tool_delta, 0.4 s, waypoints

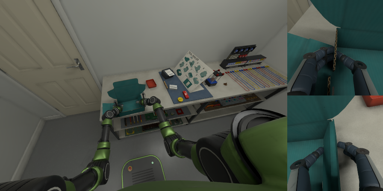R -23 815 572, -21 74 64, 96 4 27, 41, tips 0 -37 146, 12 14 147, -12 29 147. L -255 815 519, -21 61 76, 96 1 27, 0, tips 0 6 143, 12 -8 145, -12 -8 146. Base. Head -12 52. Camera 844, 0 79 62, 100 0 0

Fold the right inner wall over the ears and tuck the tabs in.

R503503500513503512496t500500500i500492500m500500500 L489500507497503501501t500482490i500517493m500517492 E501500
